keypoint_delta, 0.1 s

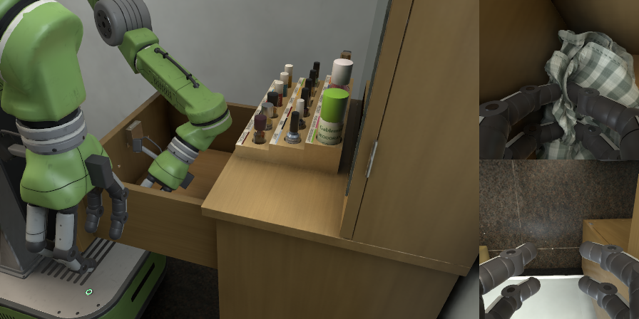R -182 353 323, 0 100 0, 30 0 95, 37, tips 19 -27 147, 18 27 147, -18 26 147, -18 -27 146. L -204 531 555, -58 70 -42, -9 46 88, 0, tips 20 11 146, 18 -5 144, -18 -2 139, -18 12 146. Base. Camera 564, 1 57 82, 100 -1 0

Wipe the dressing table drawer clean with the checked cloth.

R500500499499501497501500505t500500500i500500500m500500500r500500500 L477520508471474505476479504t499468480i500537471m500529482r500459469 B500500500
